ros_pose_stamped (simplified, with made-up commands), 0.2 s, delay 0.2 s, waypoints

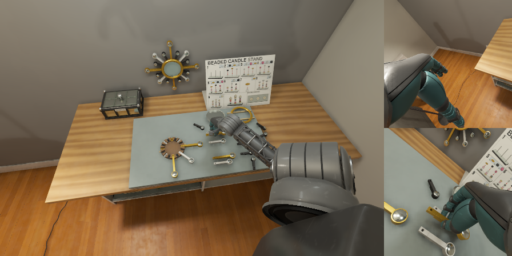R 272 -593 64, 0 0 -100, 58 -81 0, 6, tips 14 34 125, 24 55 125, 6 55 125, -10 41 58. L 548 119 442, 0 0 -100, -100 0 0, 96, tips 15 12 123, 21 -106 124, 4 -106 125, -13 -107 122. Base. Head -68 54. Camera 188 -68 815, 22 -55 -81, -93 -38 0
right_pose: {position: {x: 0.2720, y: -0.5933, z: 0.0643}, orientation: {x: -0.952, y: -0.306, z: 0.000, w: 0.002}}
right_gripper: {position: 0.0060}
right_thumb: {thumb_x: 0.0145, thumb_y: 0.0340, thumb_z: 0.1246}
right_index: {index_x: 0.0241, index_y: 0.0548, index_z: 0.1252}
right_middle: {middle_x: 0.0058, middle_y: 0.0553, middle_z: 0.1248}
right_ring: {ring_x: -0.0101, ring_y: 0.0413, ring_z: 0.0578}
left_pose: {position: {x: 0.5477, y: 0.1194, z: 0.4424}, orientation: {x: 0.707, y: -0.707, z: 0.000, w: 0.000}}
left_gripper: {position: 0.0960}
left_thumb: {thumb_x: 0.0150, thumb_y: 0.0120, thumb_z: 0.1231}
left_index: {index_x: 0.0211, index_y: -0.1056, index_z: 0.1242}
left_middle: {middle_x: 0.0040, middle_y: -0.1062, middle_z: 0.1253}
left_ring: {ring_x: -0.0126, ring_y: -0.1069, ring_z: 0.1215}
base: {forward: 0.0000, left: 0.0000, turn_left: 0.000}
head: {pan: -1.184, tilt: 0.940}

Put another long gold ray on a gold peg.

right_pose: {position: {x: 0.3508, y: -0.5696, z: 0.0748}, orientation: {x: -0.844, y: -0.536, z: 0.020, w: 0.015}}
right_gripper: {position: 0.0000}
right_thumb: {thumb_x: 0.0150, thumb_y: 0.0424, thumb_z: 0.1224}
right_index: {index_x: 0.0231, index_y: 0.0506, index_z: 0.1236}
right_middle: {middle_x: 0.0063, middle_y: 0.0515, middle_z: 0.1236}
right_ring: {ring_x: -0.0101, ring_y: 0.0423, ring_z: 0.0558}
left_pose: {position: {x: 0.5479, y: 0.1191, z: 0.4419}, orientation: {x: 0.707, y: -0.707, z: 0.000, w: 0.000}}
base: {forward: -0.0002, left: 0.0000, turn_left: -0.001}
